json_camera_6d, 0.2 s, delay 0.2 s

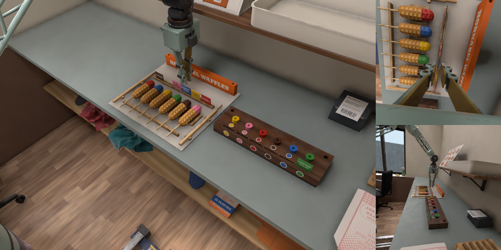R -9 -198 1184, 7 68 73, 65 -59 49, 15. Camera 1622, -7 -67 -74
{"arm": {"position": [-0.009, -0.198, 1.184], "rotation": [-0.761, -0.436, 0.480, 0.645, -0.587, 0.489], "gripper": 0.015}}

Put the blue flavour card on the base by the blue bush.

{"arm": {"position": [-0.010, -0.192, 1.194], "rotation": [-0.762, -0.444, 0.471, 0.644, -0.592, 0.485], "gripper": 0.015}}
